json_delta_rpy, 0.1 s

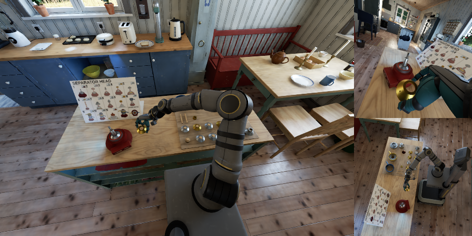R 410 293 151, -30 31 -91, 57 81 9, 36, tips 13 5 105, 13 71 106, 5 37 59. Base. Head -8 52. Camera 14 148 725, 61 -9 -79, -15 -99 0

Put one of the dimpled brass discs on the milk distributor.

{"arm": {"position": {"x": 4.1, "y": 22.4, "z": 5.4}, "rotation": {"roll": 0.4, "pitch": -0.2, "yaw": -1.6}, "grip": 0.41}}
